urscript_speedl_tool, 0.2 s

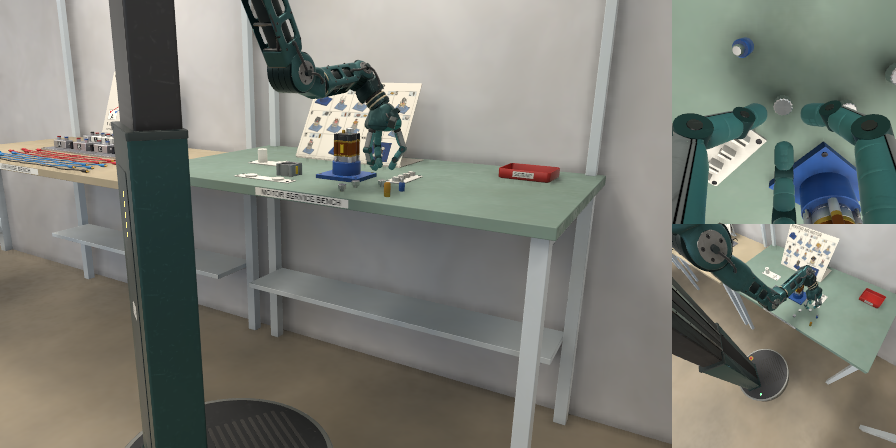R 126 252 1538, 0 100 0, -94 0 33, 35, tips 0 -26 153, 22 13 152, -23 13 152. Base. Camera 1166, 0 26 96, 100 0 0

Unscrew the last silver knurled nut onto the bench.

speedl(in_tool([-0.024, 0.036, -0.248, -0.04, -0.01, 0.23]), a=5)
rq_move(209)
set_thumb([0.000, 0.014, -0.005])
set_index([-0.017, -0.009, -0.006])
set_middle([0.017, -0.010, -0.006])
set_base([0.000, 0.000, 0.00])
